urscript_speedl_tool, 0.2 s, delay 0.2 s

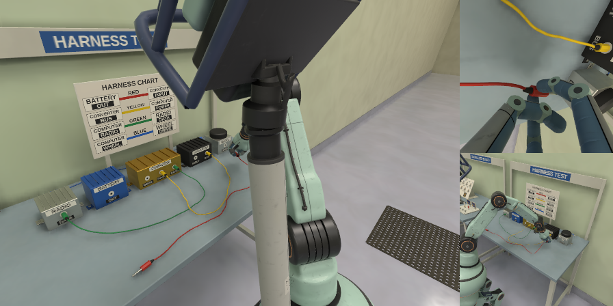R 48 564 1060, -21 88 43, -39 -48 79, 19, tips 0 28 102, 12 2 142, -12 1 142. Base. Camera 638, 1 46 89, 100 -2 0

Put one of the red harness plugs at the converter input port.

speedl(in_tool([0.123, 0.079, 0.043, 0.01, 0.29, -0.57]), a=5)
rq_move(247)
set_thumb([0.000, 0.000, 0.000])
set_index([0.000, 0.000, 0.000])
set_middle([0.000, 0.000, 0.000])
set_base([0.000, 0.000, 0.00])
